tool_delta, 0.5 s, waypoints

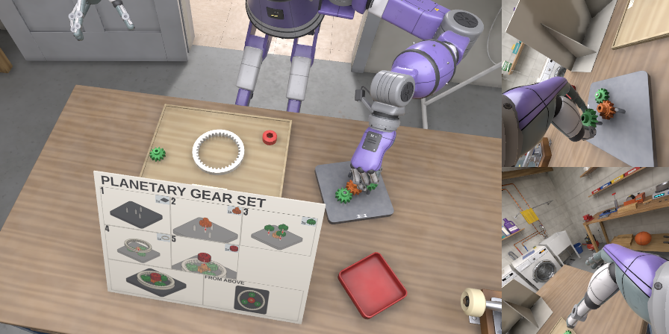R -332 630 752, 19 53 -83, -97 0 -23, 96, tips 15 -12 123, 21 106 124, 4 106 125, -13 107 122. L 275 836 472, 29 93 -23, 64 -1 77, 20, tips 15 -21 124, 16 -67 125, 7 -45 63, -10 -43 56. Base. Camera 905, 0 85 52, 100 0 0

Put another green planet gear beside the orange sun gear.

R500500500 L493501507500499498485t501486497i501513497m500500500r500501501 B500500500
